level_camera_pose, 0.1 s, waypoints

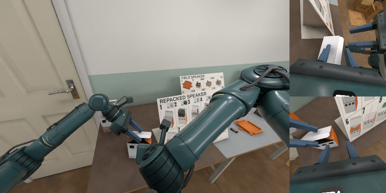R 38 358 216, 5 76 65, 100 2 -9, 50. L -25 349 271, 70 70 -16, -6 -16 -99, 46. Base. Camera 514, 0 51 86, 100 0 0
R510590304505576565600502491050 L494587318570570484494484401046 B500500500

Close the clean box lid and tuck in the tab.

R512588304505578562599502490050 L494588317570570484494483402046
